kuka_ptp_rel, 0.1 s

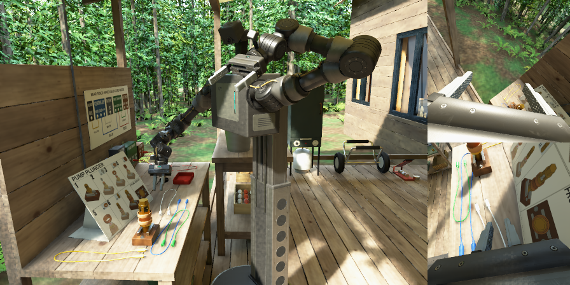R joints 29 46 -57 112 -42 -28 -122, 452 -157 911, 34 55 -76, 85 -53 -1, 25. L joints 38 111 14 144 -75 1 -16, 391 472 1438, 86 11 -50, 21 -97 15, 110. Torso joints 886. Base. Camera 818 1271 1471, -42 -88 -23, -90 44 -3

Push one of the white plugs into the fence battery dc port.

R: PTP_REL {A1 0.68, A2 -1.53, A3 -0.67, A4 -1.74, A5 -0.37, A6 1.11, A7 -2.08}
L: PTP_REL {A1 -0.04, A2 0.09, A3 0.07, A4 0.06, A5 0.06, A6 0.03, A7 0.10}
